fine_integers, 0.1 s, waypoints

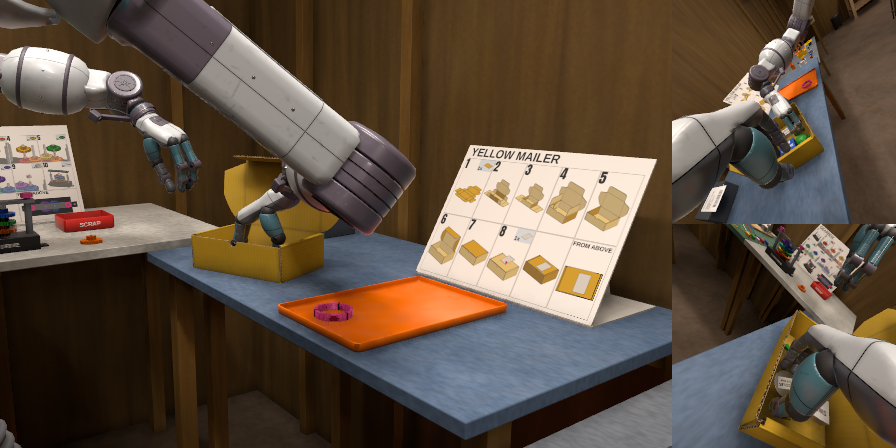R 614 -50 25, 4 -1 -100, 0 100 -1, 54, tips 22 20 153, 30 95 154, 6 95 155. L 619 195 174, 12 -17 -98, -1 98 -17, 20, tips 21 -38 153, 30 -78 154, 6 -78 154. Base. Camera -427 -907 362, 83 53 -19, 54 -84 0
61370,-5024,2538,-76,30972,-99,5420,2165,2048,15316,3022,9504,15449,552,9512,15455,61880,19476,17380,-284,30158,-2635,1998,2119,-3766,15324,2971,-7784,15448,610,-7825,15442,0,0,0

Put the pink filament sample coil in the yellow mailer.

61370,-5025,5539,71,30995,-82,5519,2154,2066,15317,3015,9458,15446,557,9494,15451,61903,19500,17456,-350,30156,-2638,2010,2111,-3771,15370,2969,-7805,15453,611,-7845,15451,5,9,0
